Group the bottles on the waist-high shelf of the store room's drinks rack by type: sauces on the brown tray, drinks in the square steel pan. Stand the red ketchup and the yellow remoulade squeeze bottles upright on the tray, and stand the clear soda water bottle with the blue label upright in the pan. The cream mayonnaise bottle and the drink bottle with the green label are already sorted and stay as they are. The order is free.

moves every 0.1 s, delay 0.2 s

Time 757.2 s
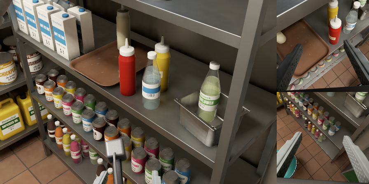C537 R495612341503558582600496499080e439610269 L439588492574565514520499402080e444525442

hold
L503505499500499500500e500498497
L508512496500497500500e500494491
L516522493500494501500e507498486
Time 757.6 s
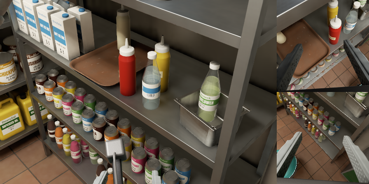C537 R495612341503558582600496499080e439610269 L439588492574566514520499402080e444525442

L524532490500492501500
L529539488500490502500
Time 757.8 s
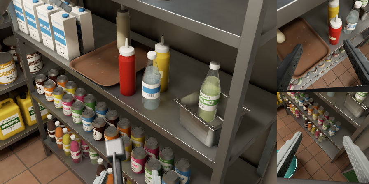C537 R495612341503558582600496499080e439610269 L442591491574566516523499403080e444524441

L530541487499490502500e530522478
L530542486499490501500
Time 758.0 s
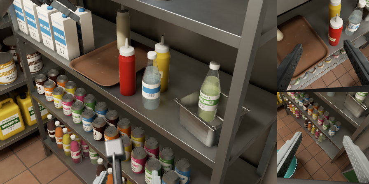C537 R495612341503558582600496499080e439610269 L449601488571567523531499405080e450527435

L529542487499489501500
L529541487500489502500
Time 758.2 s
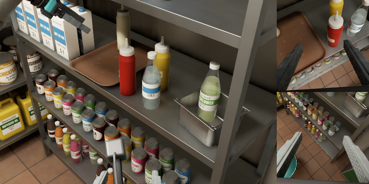C537 R495612341503558582600496499080e439610269 L456610485568568527538499408080e457532430

L530542487500489502500
L529539488500490501500e517522473
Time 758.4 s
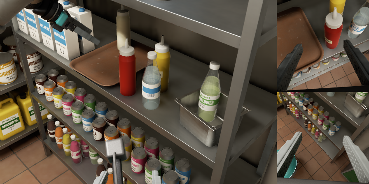C537 R495612341503558582600496499080e439610269 L462619483565569533546499411080e462537425

L526535490499491501500e512519477
L520528492499492501500e508516480
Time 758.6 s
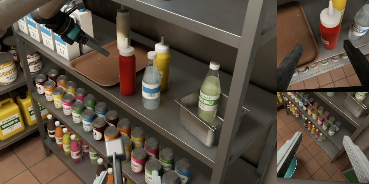C537 R495612341503558582600496499080e439610269 L467626481562570536551500414080e464540421

L514520494500494500500e506512485
L508510497500497500500e503507493
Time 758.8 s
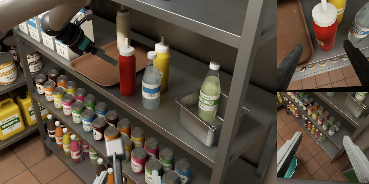C537 R495612341503558582600496499080e439610269 L472634479558571541557500418080e468546414

L503504499
hold
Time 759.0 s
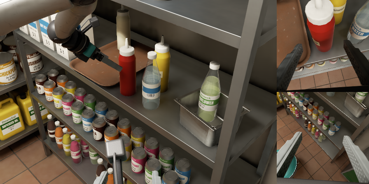C537 R495612341503558582600496499080e439610269 L474636478557570542559500420080e468547413

hold
hold
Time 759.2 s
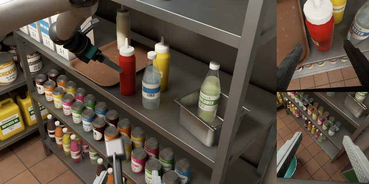C537 R495612341503558582600496499080e439610269 L475637478557571542560500420080e469548412

hold
L500499501
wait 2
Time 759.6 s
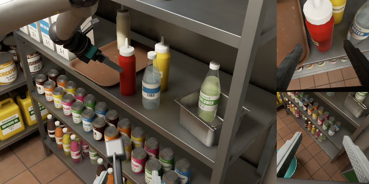C537 R495612341503558582600496499080e439610269 L475637478557571542560500420080e469548412

L501501501
L506505505
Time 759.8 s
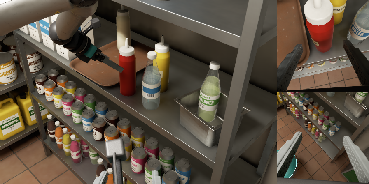C537 R495612341503558582600496499080e439610269 L475636478557571542560500420080e469548412

L512510509
L520517515
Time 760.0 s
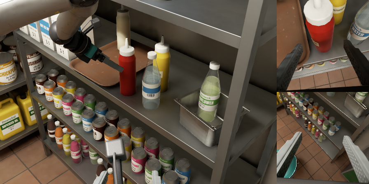C537 R495612341503558582600496499080e439610269 L475637479557571542560500420080e469548412

L526521519e503516514
L525520518e503516512
